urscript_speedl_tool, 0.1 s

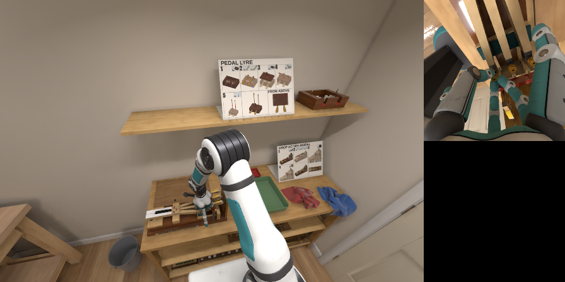R -38 836 466, 13 99 2, 90 -13 40, 10, tips 0 -12 146, 93 -30 143, 8 10 146, -8 10 147, -94 -31 142. Base. Camera 1838, 0 59 81, 100 0 0

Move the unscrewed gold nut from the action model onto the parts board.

speedl(in_tool([0.031, 0.016, -0.144, 0.19, 0.07, 0.05]), a=5)
rq_move(255)
set_thumb([0.000, 0.000, 0.000])
set_index([0.000, 0.000, 0.000])
set_middle([0.000, 0.000, 0.000])
set_ring([0.000, 0.000, 0.000])
set_little([0.000, 0.000, 0.000])
set_base([0.000, 0.000, 0.00])
